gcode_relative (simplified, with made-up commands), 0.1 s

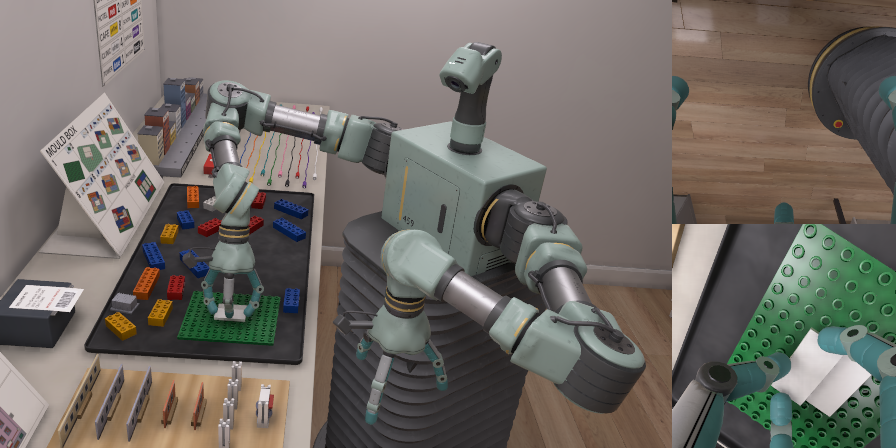R 468 -140 45, 17 22 -96, -53 -80 -28, 37, tips 0 -3 144, 34 17 147, -34 17 147. L 372 257 133, 0 0 -100, 0 -100 0, 142, tips 0 82 147, 71 -41 147, -71 -41 147. Base. Camera 926 828 843, -52 -71 -48, -83 55 8

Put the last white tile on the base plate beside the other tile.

T1 G91 G1 X0.2 Y1.1 Z-1.1 A-0.3 B-0.2 C0.0 S21.9
